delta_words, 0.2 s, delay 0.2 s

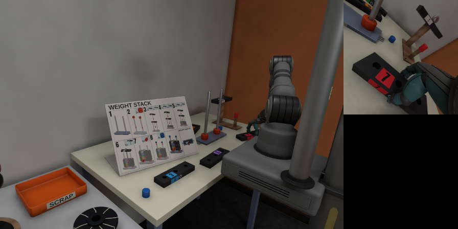R 512 490 1258, 0 100 0, -33 0 95, 48, tips 13 9 105, 17 68 105, 3 71 105. Base. Camera 515, 1 30 96, 100 -5 0

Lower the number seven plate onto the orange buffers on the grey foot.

R up 22 tipaway 0 close 15t503539488i500474493m500482496 B500500500
